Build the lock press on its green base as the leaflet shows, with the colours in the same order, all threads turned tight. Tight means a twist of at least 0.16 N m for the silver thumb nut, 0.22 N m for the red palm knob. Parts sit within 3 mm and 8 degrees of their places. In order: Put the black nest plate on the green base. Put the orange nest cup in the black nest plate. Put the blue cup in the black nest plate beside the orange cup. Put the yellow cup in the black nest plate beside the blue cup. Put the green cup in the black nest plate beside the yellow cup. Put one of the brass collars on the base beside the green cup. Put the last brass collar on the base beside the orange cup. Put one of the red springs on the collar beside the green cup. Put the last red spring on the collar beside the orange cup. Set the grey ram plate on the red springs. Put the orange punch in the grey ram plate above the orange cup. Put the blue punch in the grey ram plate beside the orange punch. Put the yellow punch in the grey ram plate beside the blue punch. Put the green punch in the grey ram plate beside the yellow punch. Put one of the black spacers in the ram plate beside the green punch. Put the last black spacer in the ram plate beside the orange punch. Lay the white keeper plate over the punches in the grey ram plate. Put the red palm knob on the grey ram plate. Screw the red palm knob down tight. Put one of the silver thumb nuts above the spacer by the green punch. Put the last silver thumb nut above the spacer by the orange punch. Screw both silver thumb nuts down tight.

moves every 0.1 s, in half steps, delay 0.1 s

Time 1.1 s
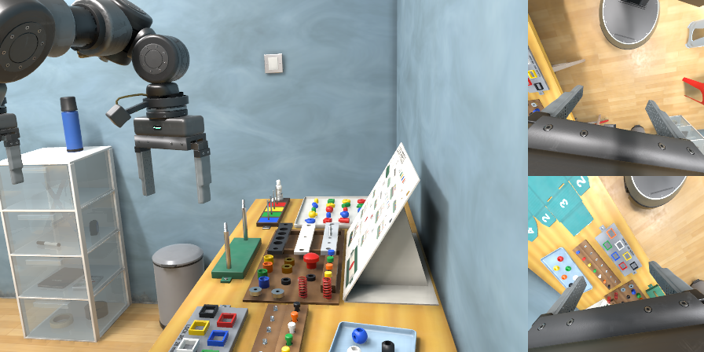C514 R462552442500600500416500554110e427486388 L366551488500600500416500554110e294476484

hold
B502500500
B506500501
B513500503
B520500504
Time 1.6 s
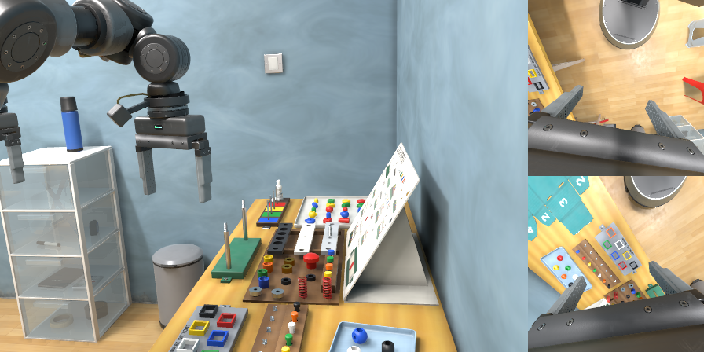C514 R462552443500600500416500554110e428486389 L366551490500600500416500554110e295476485

B527500506
B532500507
B538500508
B544500509
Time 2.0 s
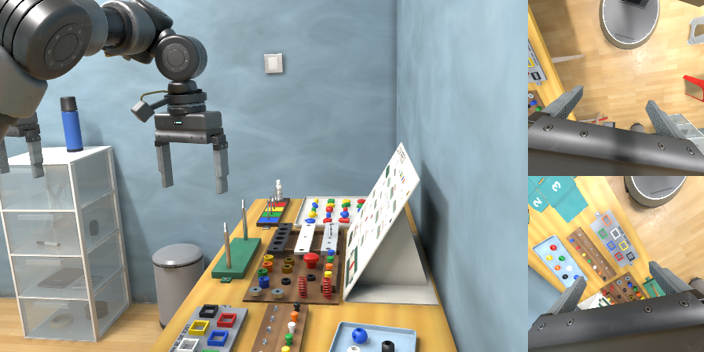C514 R468552457500600500415500553110e434486400 L372551501500600500415500552110e299476494

B549501511
B554501512
B558501511
B562501511
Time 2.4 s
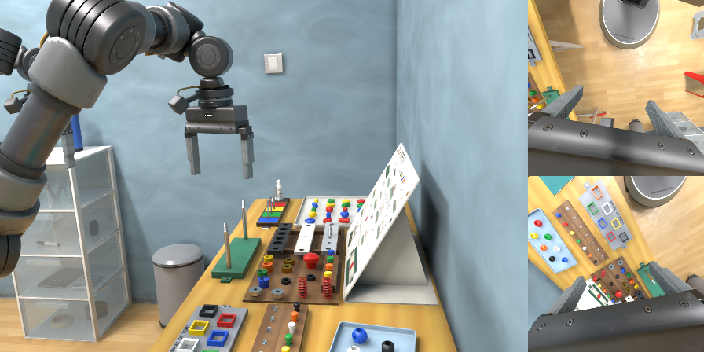C514 R478552481500600500413500550110e445486422 L380551522500600500413500549110e308476511

R500500500 B566501512
B569501513
B570501514
B572501514
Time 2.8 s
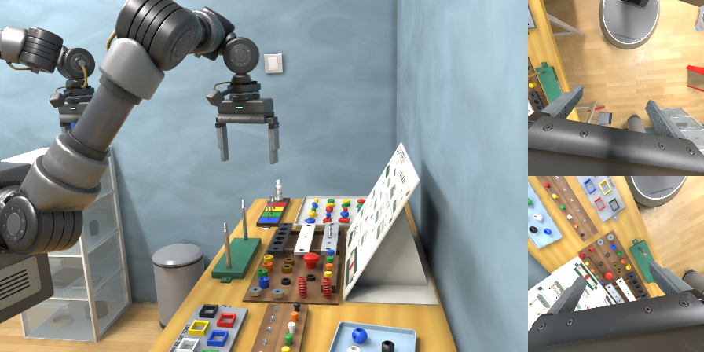C514 R491552512500600500411500546110e459486451 L391551549500600500411500546110e319476535

B574501514
B573501514
B573501515
B573501514
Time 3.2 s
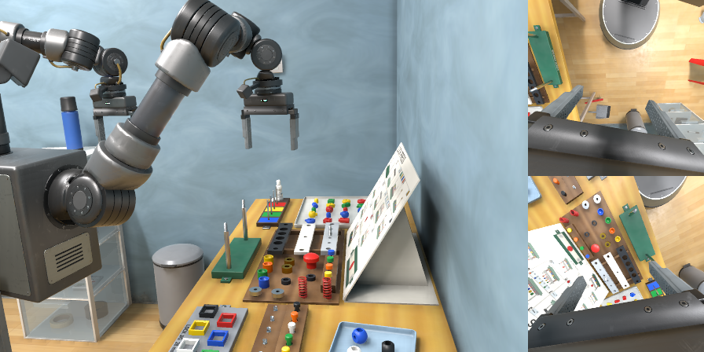C514 R503552547500600500410500543110e474486485 L401552580500600500409500542110e330476562

B573501514
B570501514
B567501514
B563501512
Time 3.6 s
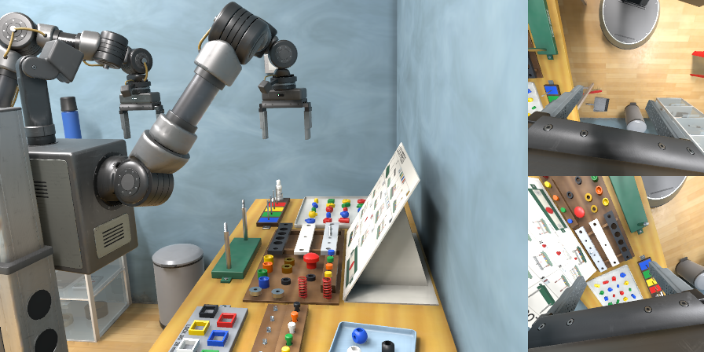C514 R513553582500600500408500538110e487486519 L410552611500600500408500538110e339476590

B561501511
B557501511
B551501510
B547500509
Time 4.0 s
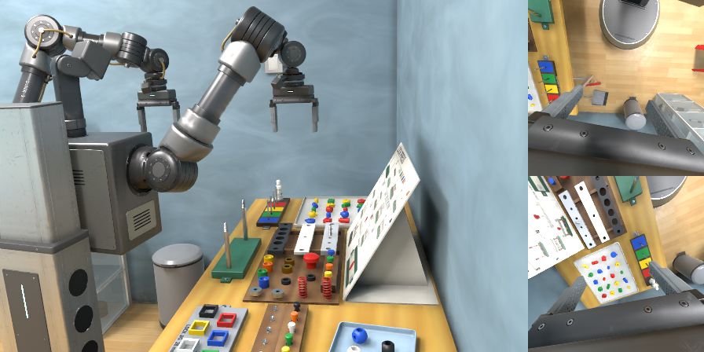C514 R520553611500600500406500535110e497486548 L416552636500600500406500535110e347476613

B542500507
B536500508
B531500508
B524500505
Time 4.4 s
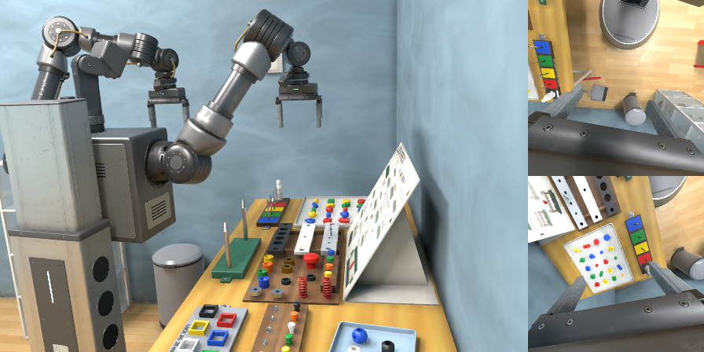C514 R524552631500600500406500533110e503486568 L420552653500600500405500533110e351476630

B517500504
B510500502
hold
B501500497
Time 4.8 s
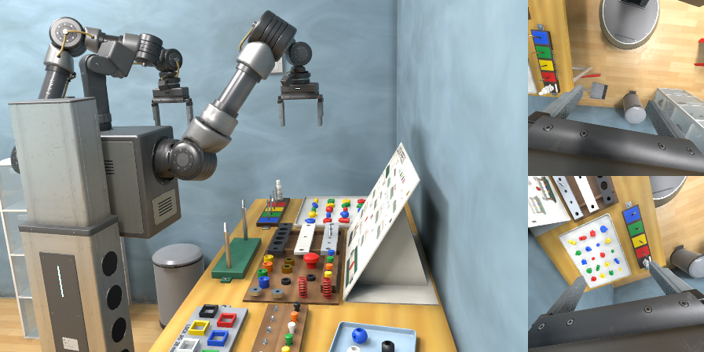C514 R526552638500600500405500532110e506486577 L422551659500600500405500532110e353476637

B500500491
B500500482
B500500474
R502500498 B500500466
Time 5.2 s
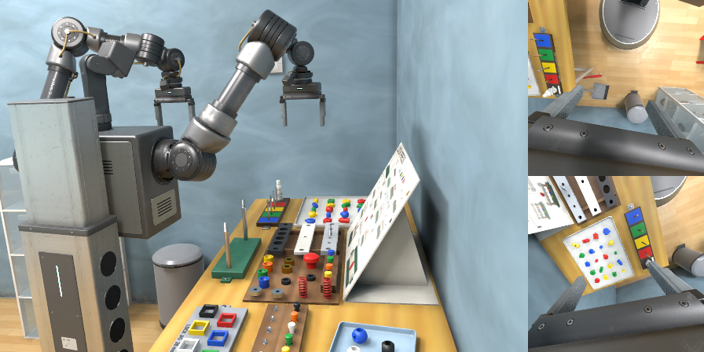C514 R528552633500600500407500536110e506486574 L424551658500600500406500535110e355476638

B500500460
R500500496 B500500454
L500500498 B500500448
B500500442
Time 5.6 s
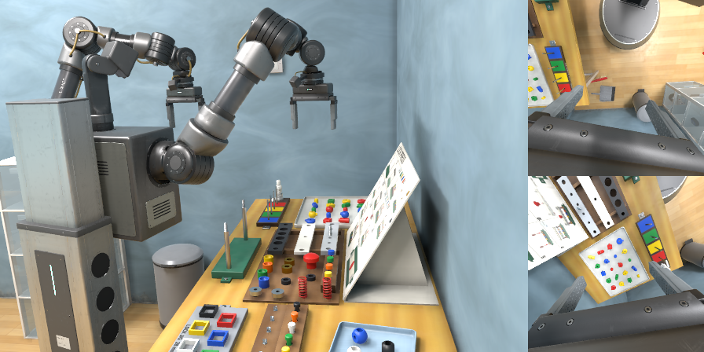C514 R535552614500600500412500547110e505486560 L435551652500600500412500547110e363476641

B500500437
B500500432
L500498500 B500500427
R500498498 B500500424
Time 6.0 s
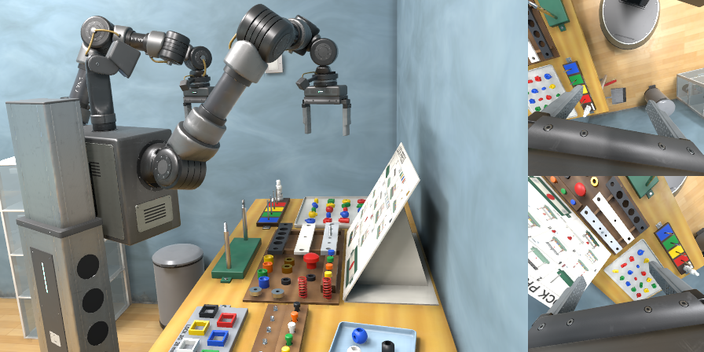C514 R540552583500600500423500563110e501486537 L450551640500600500422500563110e376476643

B500500422
B500500418
B500500417
R498500500 B500500415
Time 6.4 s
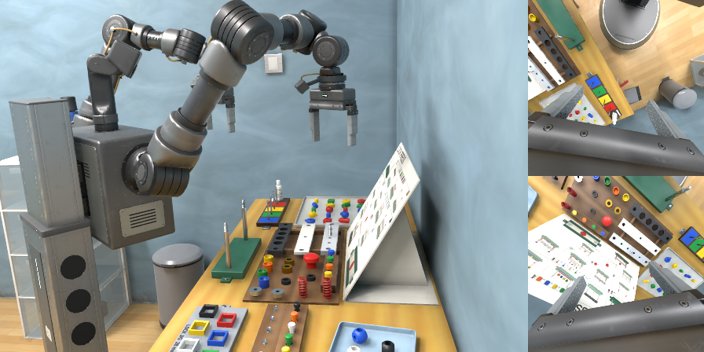C514 R539552545500600500440500580110e490486510 L465551622500600500440500580110e394476643

B500500417
B500500416
B500500417
B500500418
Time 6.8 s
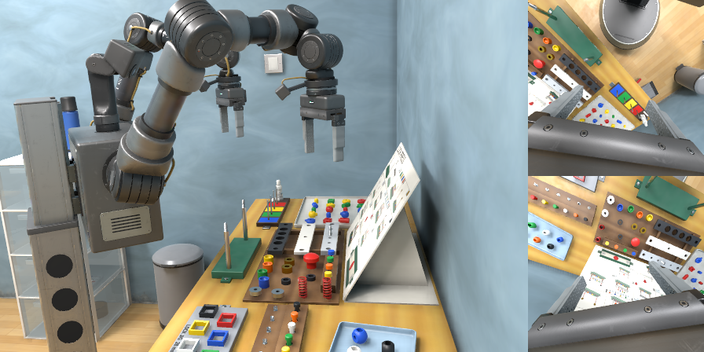C514 R527552506500600500462500592110e471486484 L475551599500600500462500592110e411476637

B500500421
B500500424
B500500429
B500500432
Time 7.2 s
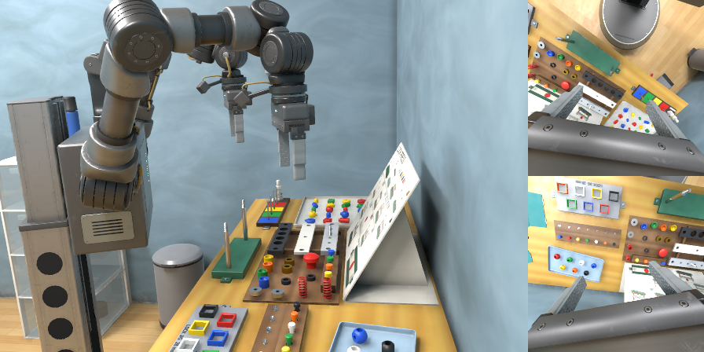C514 R508552474500600500485500599110e448486466 L479551577500600500484500599110e426476629

B500500437
B500500442
B500500447
R502498502 B500500454
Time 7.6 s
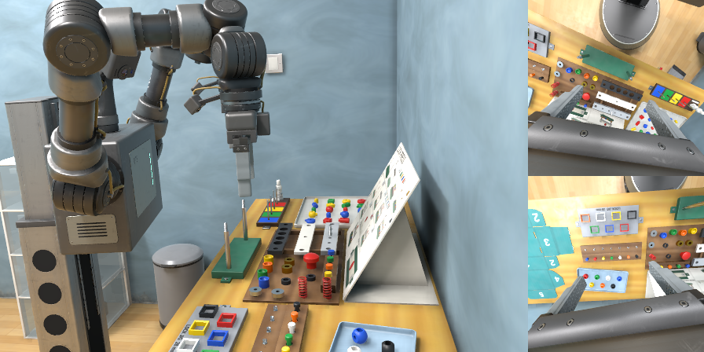C514 R488552453500600500503500600110e426486455 L478551559500600500503500600110e436476619

L500500502 B500500461
B500500467
B500500474
R500500502 B500500482
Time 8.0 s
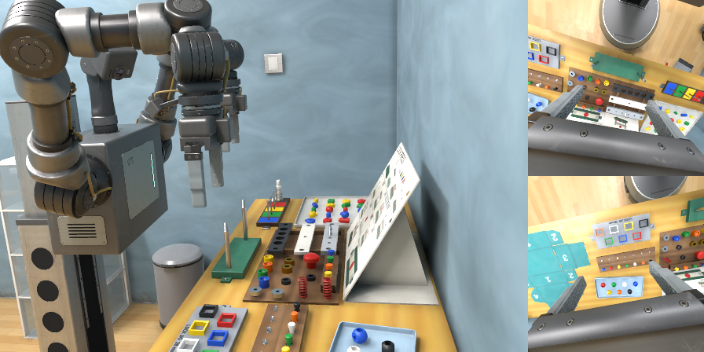C514 R474552442500600500514500599110e412486451 L476551548500600500514500599110e442476612

L500500502 B500500489
R502500502
hold
R502500502
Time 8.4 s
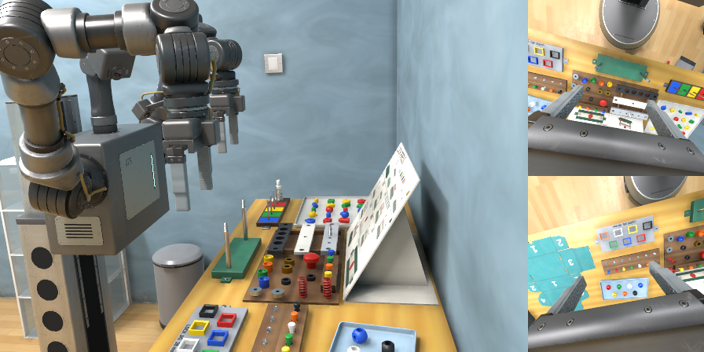C514 R470552439500600500517500598110e407486450 L476551546500600500517500599110e444476610

hold
hold
hold
R500496500 L500496500
R500486500e500488500 L500488500e500488500
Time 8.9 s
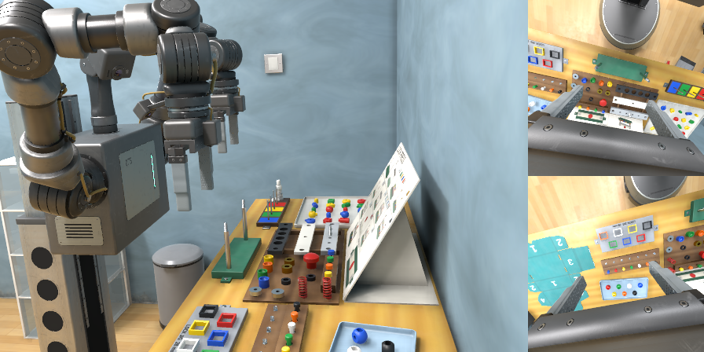C514 R471552439500600500517500599110e408486450 L476551546500600500517500599110e444476610

R500474500e500474498 L500476500e500474500
R500464502e500462498 L500464502e502462500
R498456502e500456502 L500454502e500458500
R500446500e502452508 L500446500e494456500
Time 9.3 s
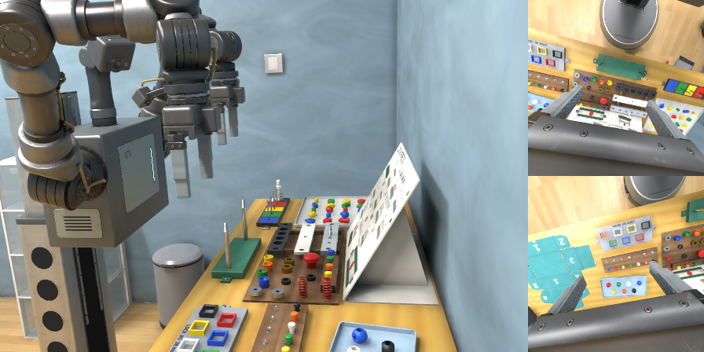C514 R471546439500600500517500599110e408481450 L476545546500600500517500599110e443471610

R500446500e502452508 L500448500e494456500
R500454500e500456502 L498454502e498456500
R500458500e500458498 L500458502e500458500
R500458500e500458498 L500456500e500456500
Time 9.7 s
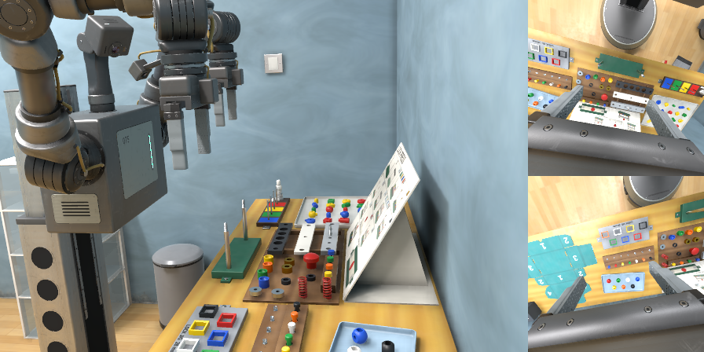C514 R471536439500600500517500599110e408471451 L476535546500600500517500599110e443462610

R500460500e498458498 L500460500e502458500
R500458500e500458498 L500460500e502458500
R500458500e500458500 L500458500e500458500
R500456500e500456502 L500456500e498456500
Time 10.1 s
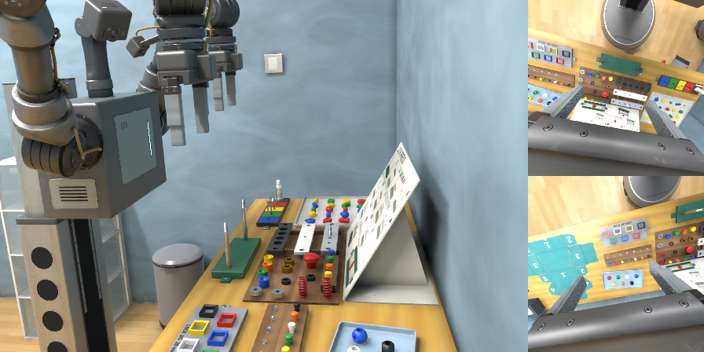C514 R471527439500600500517500599110e408463451 L476526546500600500517500599110e443453610

R500456502e500456500 L500456500e500456500
R498456502e498458498 L500458502e502456500
R498456500e500456500 L500456500e500456500
R500456500e500456500 L500456500e500456500
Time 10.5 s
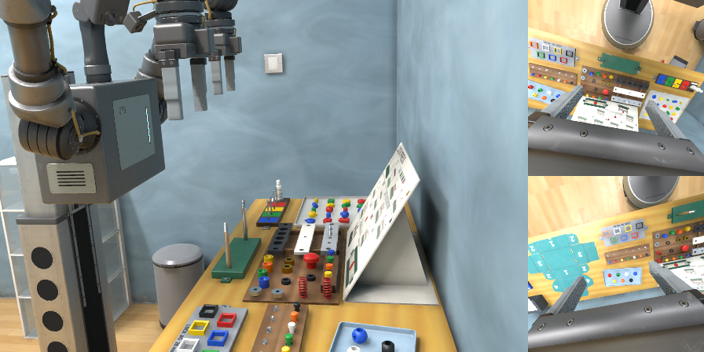C514 R471518439500600500517500599110e408453451 L476517546500600500517500599110e443444610

R500458500e500458500 L498458500e500458500
R500460500e500458498 L500458502e502458500
R500462500e500460496 L500460502e502458500
R500466500e498462492 L500466500e506460500
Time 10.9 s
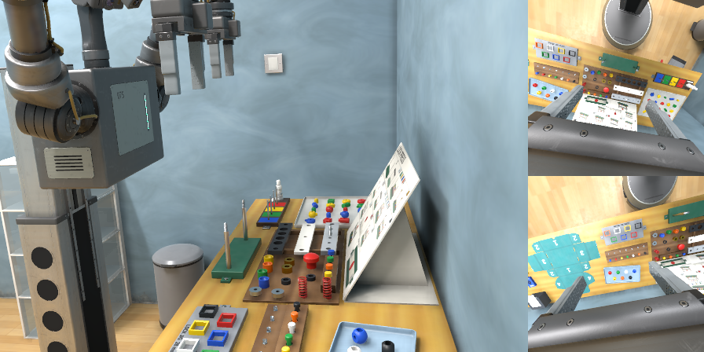C514 R471509439500600500517500599110e408444451 L476508546500600500517500599110e443435610

R500476500e498470492 L500478500e506468500
R500488502e498484496 L500490500e504482500
hold
hold
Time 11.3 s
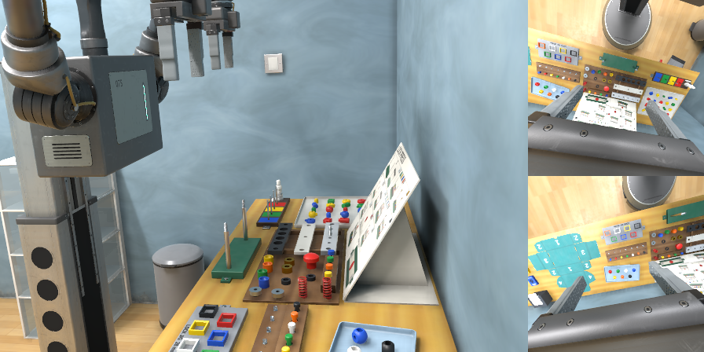C514 R471505439500600500517500598110e408438450 L476504546500600500517500599110e444428610

hold
R498498500
R496496496500500498500
R491494489502500496500
R485492483502500492500
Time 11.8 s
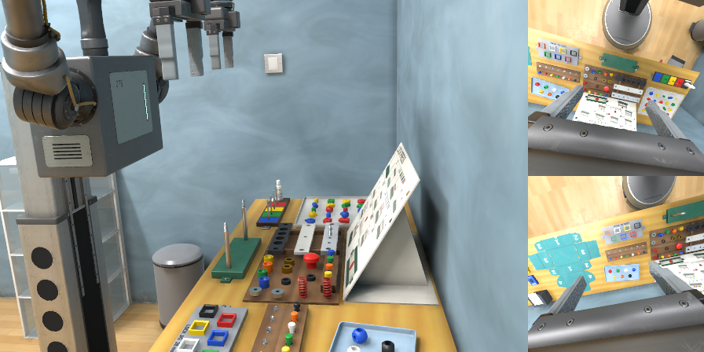C514 R470505439501600500517500599110e407439450 L476504546500600500517500599110e444428610

R479492477505500490500
R476490473505500488500e453508479
R472490470507498486500e443510477
R470492468507498482500e436518472
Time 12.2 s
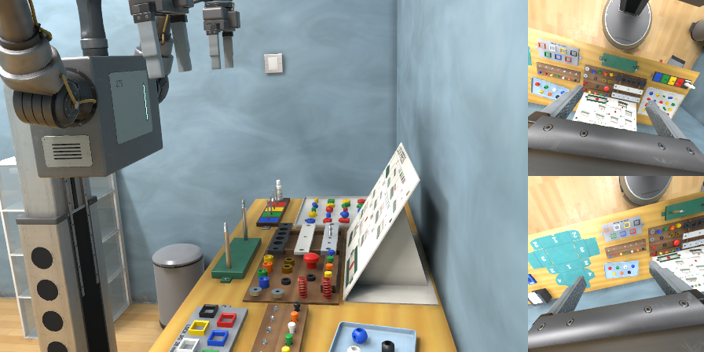C514 R466503434508600503517495598110e399440445 L476504546500600500517500599110e444428610

R466496466509496481500e428526466
R464500466509496479500e424534463
R464504466511494477500e422544459
R468510470512492475500e422554457
